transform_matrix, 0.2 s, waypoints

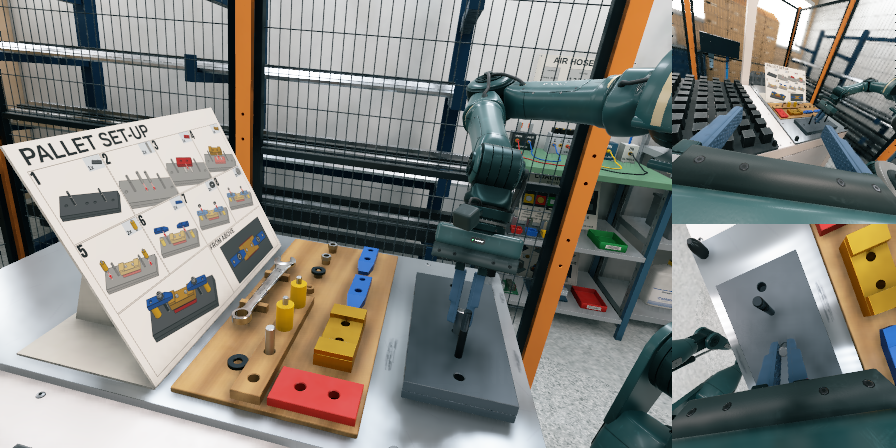R 339 -277 55, 27 22 -94, 64 -77 1, 10. L 438 278 287, 31 -95 -7, -95 -31 3, 110. Base. Camera 751 78 376, -46 -81 -37, -88 46 8
right matrix: 0.717 0.644 0.268 0.339 0.606 -0.765 0.217 -0.277 0.345 0.007 -0.939 0.055; gripper: 0.010
left matrix: 0.048 -0.949 0.311 0.438 -0.058 -0.313 -0.948 0.278 0.997 0.027 -0.070 0.287; gripper: 0.110
base: 0.000 0.000 0.000

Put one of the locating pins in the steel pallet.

right matrix: 0.716 0.644 0.268 0.339 0.606 -0.765 0.218 -0.277 0.345 0.007 -0.938 0.055; gripper: 0.023
left matrix: 0.048 -0.949 0.311 0.439 -0.058 -0.313 -0.948 0.278 0.997 0.027 -0.070 0.287
